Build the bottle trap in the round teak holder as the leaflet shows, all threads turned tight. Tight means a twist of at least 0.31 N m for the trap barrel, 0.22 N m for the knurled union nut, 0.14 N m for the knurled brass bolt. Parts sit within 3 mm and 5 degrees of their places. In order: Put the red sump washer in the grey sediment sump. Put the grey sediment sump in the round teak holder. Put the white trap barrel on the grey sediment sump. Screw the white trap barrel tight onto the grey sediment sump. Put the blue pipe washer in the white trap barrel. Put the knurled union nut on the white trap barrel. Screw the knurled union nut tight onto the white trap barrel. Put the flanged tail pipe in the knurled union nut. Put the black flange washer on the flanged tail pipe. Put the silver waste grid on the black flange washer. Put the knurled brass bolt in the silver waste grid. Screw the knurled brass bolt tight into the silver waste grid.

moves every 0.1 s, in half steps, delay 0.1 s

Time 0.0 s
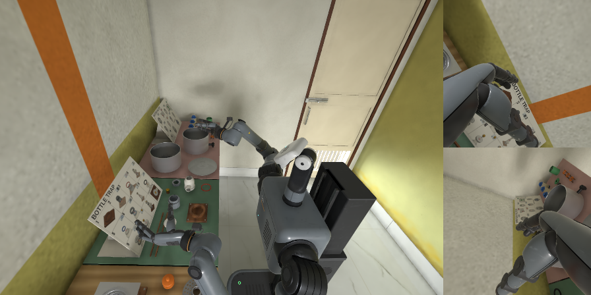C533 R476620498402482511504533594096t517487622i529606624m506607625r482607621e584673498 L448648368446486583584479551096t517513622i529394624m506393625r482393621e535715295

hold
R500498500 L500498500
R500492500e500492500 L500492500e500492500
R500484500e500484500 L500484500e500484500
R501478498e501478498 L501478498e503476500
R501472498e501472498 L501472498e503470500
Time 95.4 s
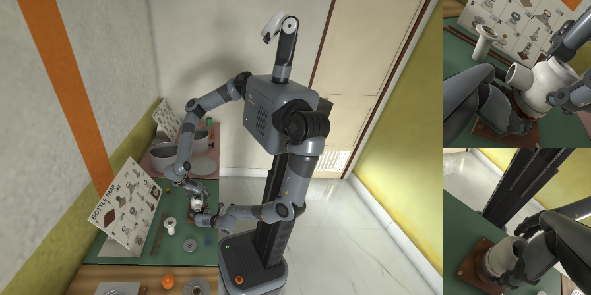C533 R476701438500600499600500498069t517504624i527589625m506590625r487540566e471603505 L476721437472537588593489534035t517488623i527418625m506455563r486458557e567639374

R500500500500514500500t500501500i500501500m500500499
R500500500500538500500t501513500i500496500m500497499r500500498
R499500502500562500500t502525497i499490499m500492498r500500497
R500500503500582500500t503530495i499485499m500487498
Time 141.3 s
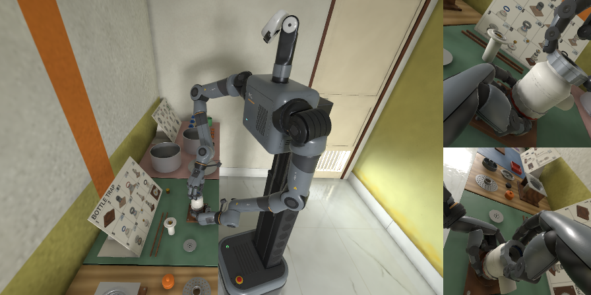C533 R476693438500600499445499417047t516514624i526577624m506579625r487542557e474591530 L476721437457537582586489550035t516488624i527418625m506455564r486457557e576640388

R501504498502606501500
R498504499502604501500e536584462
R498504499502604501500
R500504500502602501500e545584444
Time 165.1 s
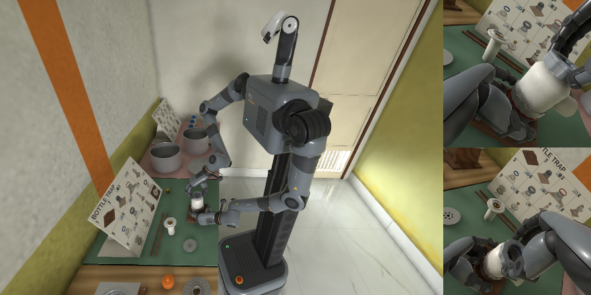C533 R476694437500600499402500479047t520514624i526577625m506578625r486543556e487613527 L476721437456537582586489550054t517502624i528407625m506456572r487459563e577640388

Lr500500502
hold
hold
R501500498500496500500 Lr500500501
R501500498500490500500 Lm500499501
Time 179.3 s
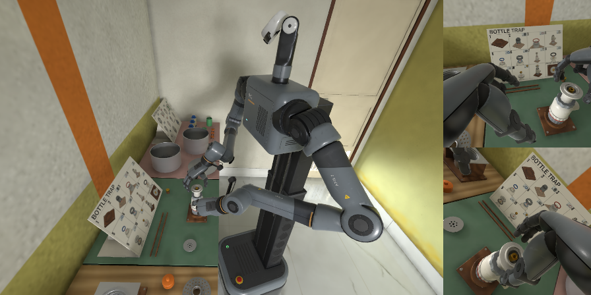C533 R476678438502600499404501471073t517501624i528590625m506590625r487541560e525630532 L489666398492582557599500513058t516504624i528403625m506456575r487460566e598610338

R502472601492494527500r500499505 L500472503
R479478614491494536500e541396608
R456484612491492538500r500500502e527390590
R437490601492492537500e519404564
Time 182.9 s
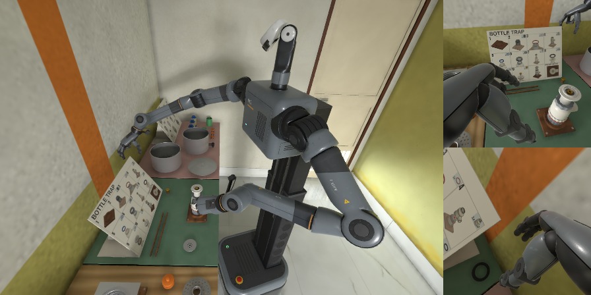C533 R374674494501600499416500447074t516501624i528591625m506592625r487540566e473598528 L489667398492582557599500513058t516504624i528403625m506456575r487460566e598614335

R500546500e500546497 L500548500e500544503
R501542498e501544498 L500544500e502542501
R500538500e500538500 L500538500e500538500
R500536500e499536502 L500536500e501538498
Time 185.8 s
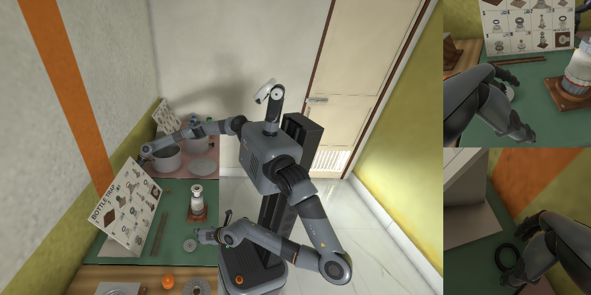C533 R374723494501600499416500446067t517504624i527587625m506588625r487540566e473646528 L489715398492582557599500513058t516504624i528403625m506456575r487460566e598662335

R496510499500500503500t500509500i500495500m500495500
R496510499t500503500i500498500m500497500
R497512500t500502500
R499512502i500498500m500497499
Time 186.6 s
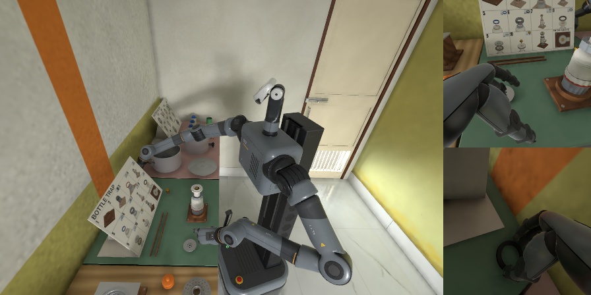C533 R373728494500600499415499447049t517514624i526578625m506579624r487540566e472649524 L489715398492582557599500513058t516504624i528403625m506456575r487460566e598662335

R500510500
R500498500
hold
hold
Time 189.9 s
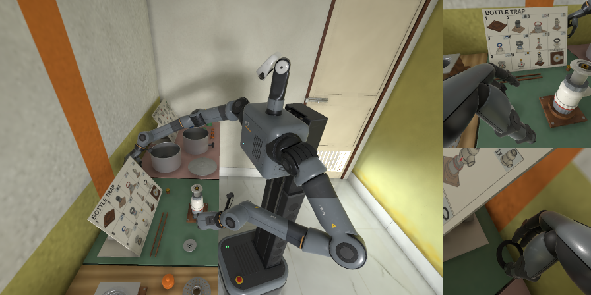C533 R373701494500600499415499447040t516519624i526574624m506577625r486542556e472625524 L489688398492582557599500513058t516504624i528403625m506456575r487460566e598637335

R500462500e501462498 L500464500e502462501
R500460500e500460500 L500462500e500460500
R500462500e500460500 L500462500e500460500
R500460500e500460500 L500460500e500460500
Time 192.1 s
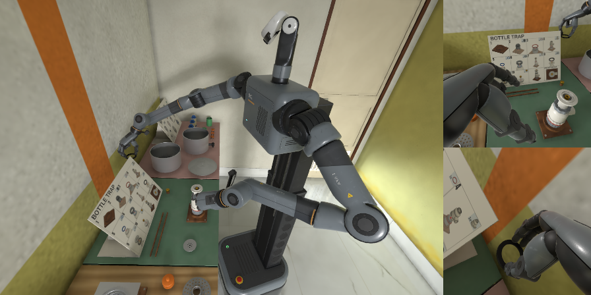C533 R373673494500600499416499446040t516519624i526574624m506577625r486542556e472594523 L489660398492582557599500513058t516504624i528403625m506456575r487460566e598607335

Re494478505
Re493480502
Re493480500
R499498502e491478498
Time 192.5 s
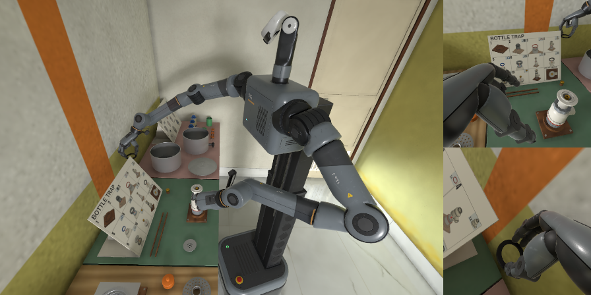C533 R373673494500600499416499447040t516519624i526574624m506577625r486542556e470589524 L489660398492582557599500513058t516504624i528403625m506456575r487460566e598607335

Re492478497
Re491478496
Re494476495
Re492478494
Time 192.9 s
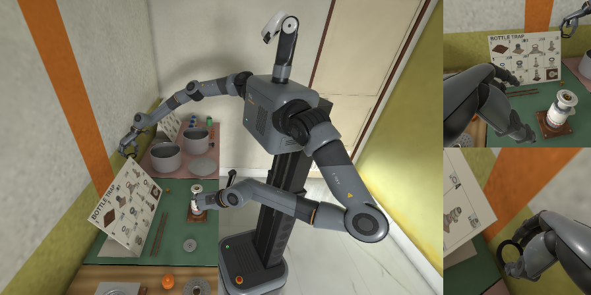C533 R373673494500600499416499446040t516519624i526574624m506577625r486542556e468584524 L489659398492582557599500513058t516504624i528403625m506456575r487460566e598607335

Re489480492
Re492478491
Re493476490
Re490480487
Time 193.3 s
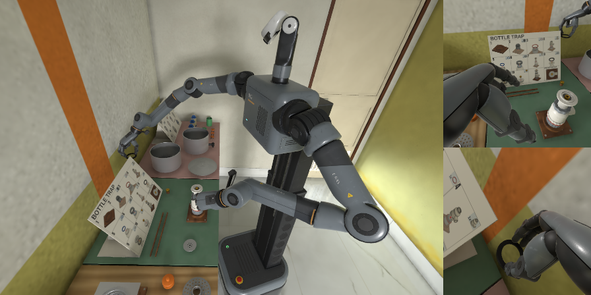C533 R373673494500600499416499446040t516519624i526574624m506577625r486542556e467579522 L489659398492582557599500513058t516504624i528403625m506456575r487460566e598607335

R500498500e492478487
R500496503e496480492
R504490505e500488507
R507486508e504484515
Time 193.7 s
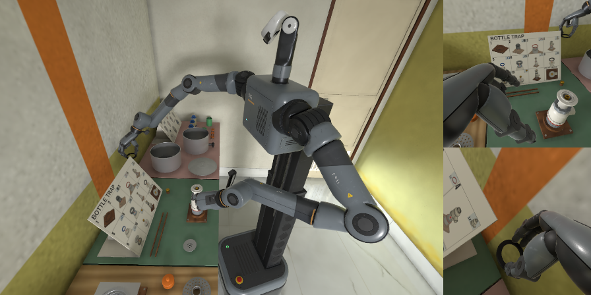C533 R373673494500600499416499446040t516519624i526574624m506577625r486542556e465575520 L489660398492582557599500513058t516504624i528403625m506456575r487460566e598607335

R508482509
R516472509
R528462509
R550458507 L501500498
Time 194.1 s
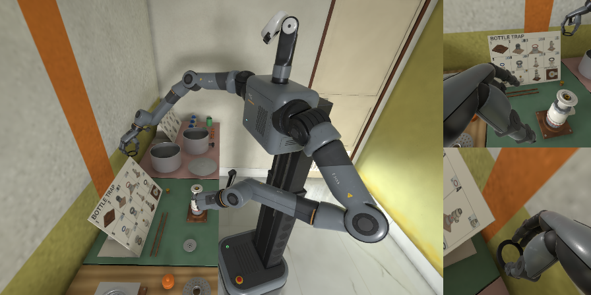C533 R375669496500600499416499446040t516519624i526574624m506577625r486542556e466570524 L489659398492582557599500513058t516504624i528403625m506456575r487460566e598607335

R571456498
R587460487498502499500
R597468477
R604480468
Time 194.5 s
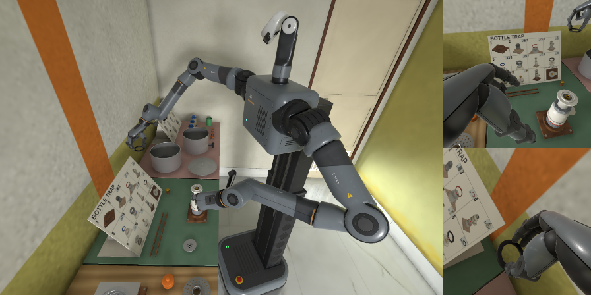C533 R389659496499600499415499447040t516519624i526574624m506577625r486542556e473556536 L489659398492582557599500513058t516504624i528403625m506456575r487460566e598607335

R603488462
R601494458
R601500455
R599504454e528504526
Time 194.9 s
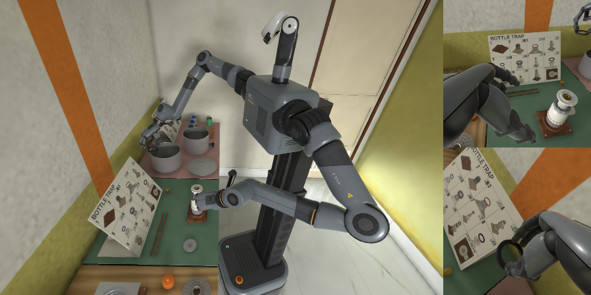C533 R411656488499600499415499447040t516519624i526574624m506577625r486542556e483550546 L489659398492582557599500513058t516504624i528403625m506456575r487460566e598607335

R599506451e528514529
R597510450e518524519
R595512449
R591512448
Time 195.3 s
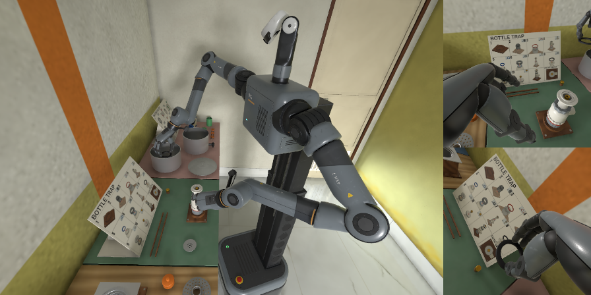C533 R432657478499600499415499447039t516520623i526574624m506576625r486542556e489553551 L489660398492582557599500513058t516504624i528403625m506456575r487460566e598607335

R592516444
R591520441501500498500
R589520441
R585522439e456540465
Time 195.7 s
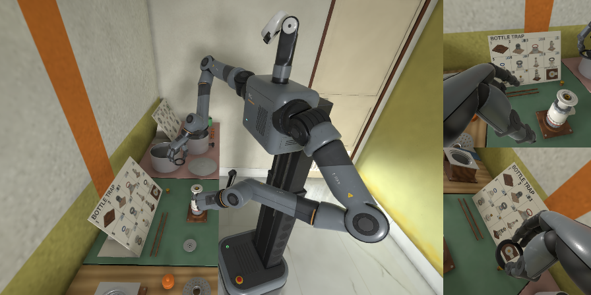C533 R452660466499600500415499447039t516520623i526574624m506576625r486542556e486558550 L489659398492582557599500513058t516504624i528403625m506456575r487460566e598607335

R581526435e449548452 Le500500500
R569528437501498498500e452558444
R561530438e457562440
R543530442e464558438
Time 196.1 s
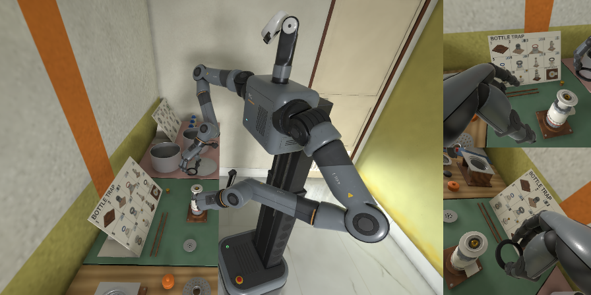C533 R469666452500600500415500447039t516520623i526574624m506576625r486542556e476569540 L489659398492582557599500513058t516504624i528403625m506456575r487460566e598607335

R528528446e470548440
R513530460e480538453
R502532477e492530471
R499524492e497516488
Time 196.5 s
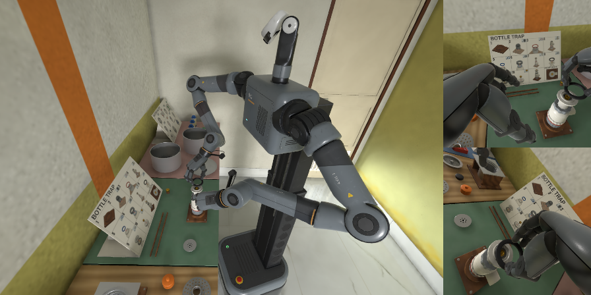C533 R476672440500600500415500447039t516520623i526574624m506576625r486542556e470580528 L489659398492582557599500513058t516504624i528403625m506456575r487460566e598607335

hold
hold
hold
hold
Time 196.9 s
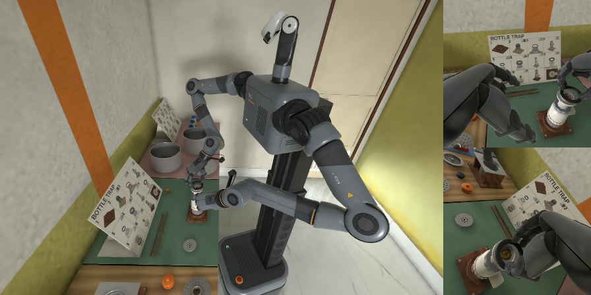C533 R476675439501600500415500447039t516520623i526574624m506576625r486542556e469582526 L489659398492582557599500513058t516504624i528403625m506456575r487460566e598607335

R498502499
R497504498498500499500
R498506496497500498500
R498508496497500498500
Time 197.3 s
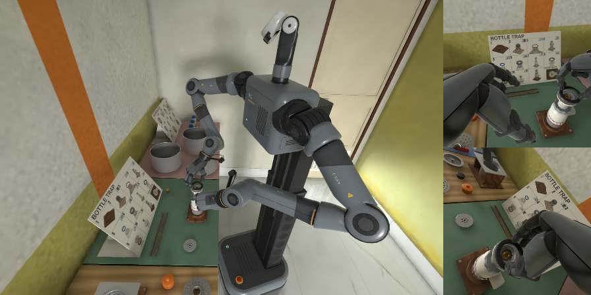C533 R476676439501600499415501447039t516520623i526574624m506576625r486542556e469582526 L489659398492582557599500513058t516504624i528403625m506456575r487460566e598607335

R498508496
R498508499498500499500
R500510500
R502510501
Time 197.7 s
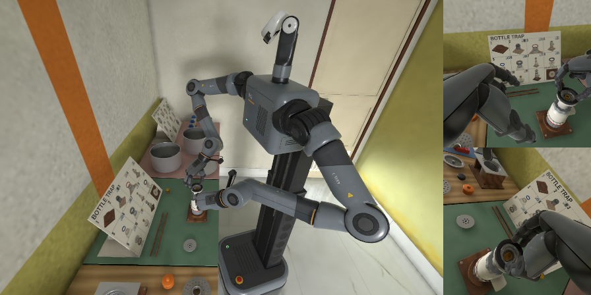C533 R475678438502600498415501447039t516520623i526574624m506576625r486542556e470583526 L489659398492582557599500513058t516504624i528403625m506456575r487460566e598607335

R502506501
hold
R500502500
hold
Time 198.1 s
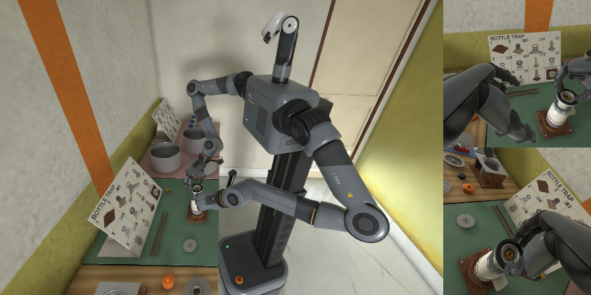C533 R475679438502600497415501447039t516520623i526574624m506576625r486542556e470584526 L489659398492582557599500513058t516504624i528403625m506456575r487460566e598607335

R500500500
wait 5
Rr500501500
Rt501506499i500498500m500497499r500500501
Rt501499500i500503500m500501500r500499505
Rt501493500i501507500m500506500r500498509
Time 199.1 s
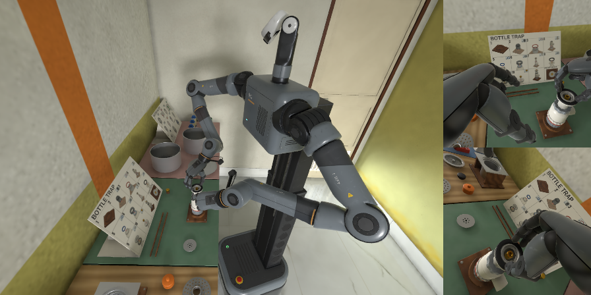C533 R475679438502600497415501447039t516520623i526574624m506576625r486543556e470584526 L489659398492582557599500513058t516504624i528403625m506456575r487460566e598607335

Rt500490500i501508500m500507500
Rr500499505
Rm500502500r500499503
Ri500501500
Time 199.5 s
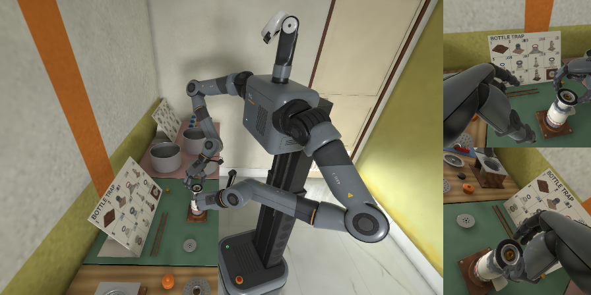C533 R475679438502600498415501447054t517512623i527582624m506583625r487541565e470584526 L489659398492582557599500513058t516504624i528403625m506456575r487460566e598607335

Rr500500501
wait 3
Lt500501500i500498500
Lt500504500i500495500
Lt501507499i501493499
Lt501507498i501494498
hold
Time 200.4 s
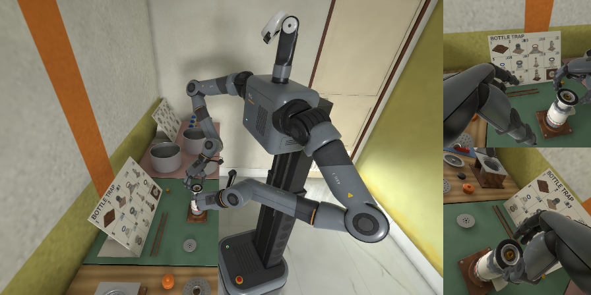C533 R475679438502600498415501447056t516510623i527582624m506583625r487540567e470584526 L489659398492582557599500513065t516508623i529398625m506456575r487460566e598607335

hold
hold
hold
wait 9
R499476502498500499500 L490520497488508499500t500488502i500502500
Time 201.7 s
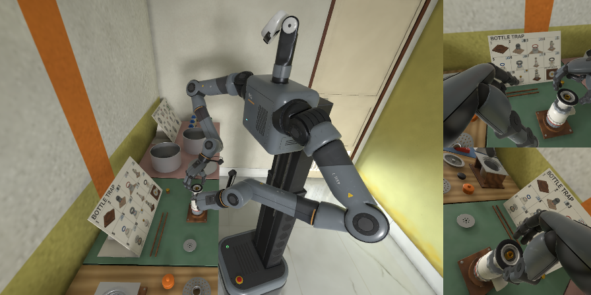C533 R475679438502600498415501447056t516510623i527582624m506583625r487540567e470584526 L489659398492582557599500513069t517513622i529399625m506456575r487460566e598607335

R494454508494500495500 L479546494477514498500t499484501i499508500
R470462530480504487500 L472568491470518497500t500483496i499509500
R448484553466506479500 L466586489468518499500t500486490i499507499
R436508569460506477500 L461598488467518500500t500494493i499507493
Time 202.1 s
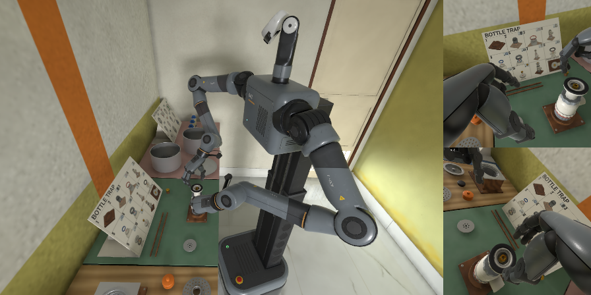C533 R473672440506599491415501448056t517510623i527583624m506583625r487540567e473578534 L486669396498589545600500504049t517498622i528407626m506456575r487460566e590611335

R438524573461506478500 L461602488466518502500t500496493i500509488
R455530561473504482500 L470584490473516502500t500494498i499507499m500500499
R470526540483502490500e544530531 L480562490482510501500t500499498i500498501
R476522525486502492500 L483552490486508502500t500499500i500501499
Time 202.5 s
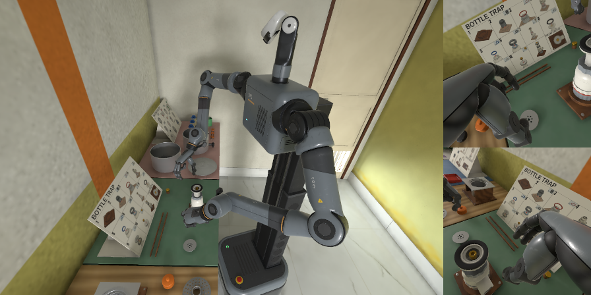C533 R461675454520592465413500451056t517510623i527583624m506583625r487540567e488577551 L478690393502597523600501491035t517489613i527418618m506456575r487460566e578619339

R478522523489502492500 L484554491486508502500t500492499i499511494m500500498r500500498
R478528526486502492500 L482560494483510502500t500501499i500501495m500500501r500500501
R476534529483502492500 L479570494482510504500t500498499i500500501m500500501r500500501
R477536530488504493500 L480570493482510504500t500506500i501493501
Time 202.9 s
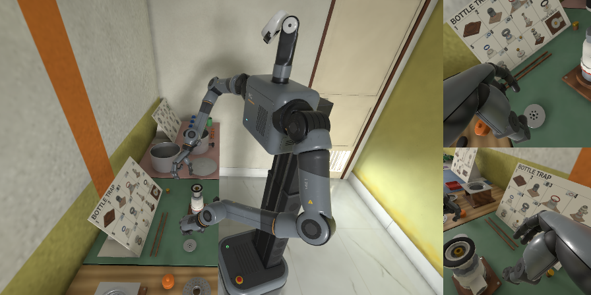C533 R456680458525586456413500451056t517510623i527583624m506583625r487540567e500590556 L474702391502599512599500484027t517484613i526423616m506456574r487460566e573624344

R484532518491504496500 L486566495485508504500t500500501i500501499
R491522506 L491558496490506503500t500495500i499507497m500500497r500500497
L497546498t500491499i499510497
R498502499 L501528498t500503500i500497499m500500499r500500499
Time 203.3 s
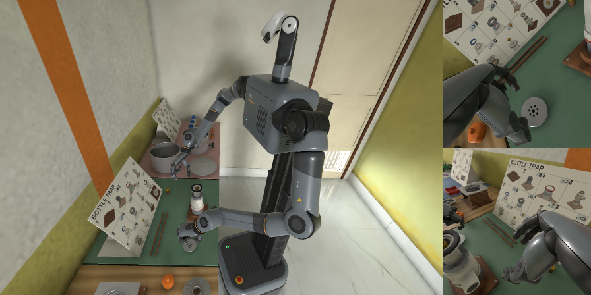C533 R453687463527582449412501453056t517510623i527583624m506583625r487540567e511603555 L470717390500600501598501478030t517486613i527421615m506456574r487460566e568630351

Li501494499m500500502r500500502
Lt500507500
hold
Li500499500
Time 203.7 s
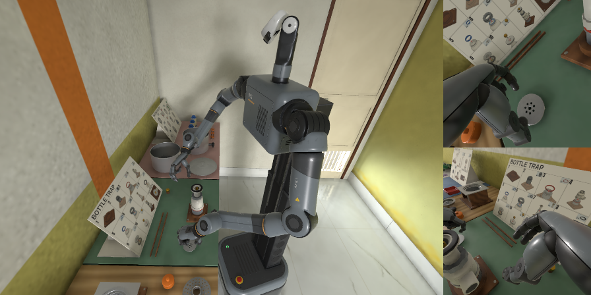C533 R452687463527582449411500453056t517510623i527583624m506583625r487540567e511603554 L470720390499600501597501478033t517488613i527420614m506456574r487460566e567631353

L498500499
R501498498
R500498497
hold
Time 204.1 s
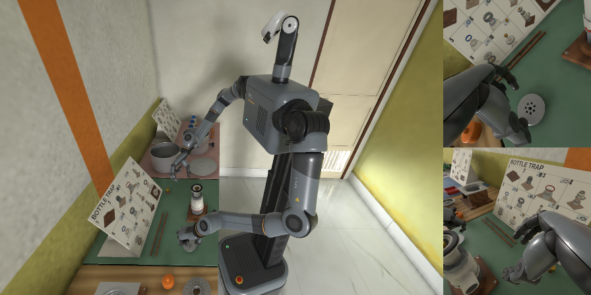C533 R452687463527582450411500454056t517510623i527583624m506583625r487540567e511603555 L470720389499600501598501478034t517489612i527419614m506456575r487460567e567631353

hold
L500512500
L500522500
L500526500
